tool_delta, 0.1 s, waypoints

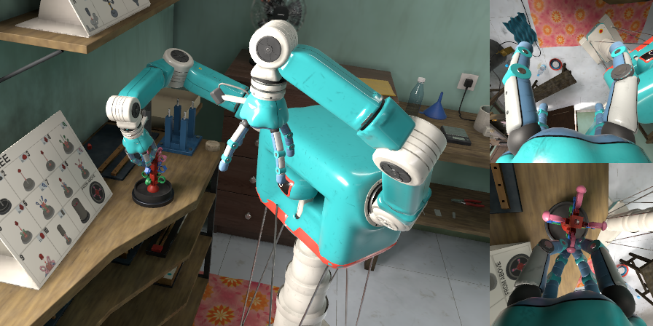R -217 712 1209, 21 91 35, 54 19 -82, 5, tips 0 -10 124, 8 0 122, 0 8 125, -9 0 125. L 69 419 758, 0 100 0, -52 0 86, 126, tips 0 73 123, 73 0 123, 0 -73 123, -73 0 123. Base. Camera 1679, 5 49 87, 99 -10 0

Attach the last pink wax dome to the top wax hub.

R500500500500501501511t500493500i509500500m500509499r491500499 L500500500499499500500 B500500500
